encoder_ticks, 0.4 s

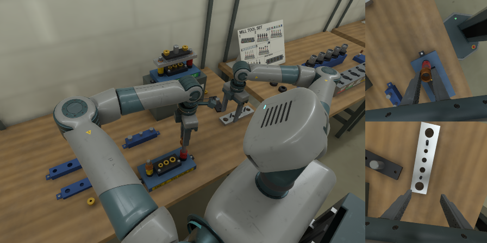R joints 83 81 -84 126 -91 90 -37, 432 -449 81, -1 0 -100, -99 16 1, 78. L joints 102 1 -90 110 101 -87 -11, 416 -113 162, 0 1 -100, -87 49 0, 27. Torso joints 695. Base. Camera 29 303 862, 48 -49 -72, -68 -73 5
2997,2974,1091,3479,1010,3075,1631,78,3204,2064,1027,3304,3198,1061,1928,27,695,0,0,2048

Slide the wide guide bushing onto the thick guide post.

2970,3042,1101,3368,1003,3052,1479,78,3204,2064,1028,3304,3199,1061,1926,17,695,0,0,2048
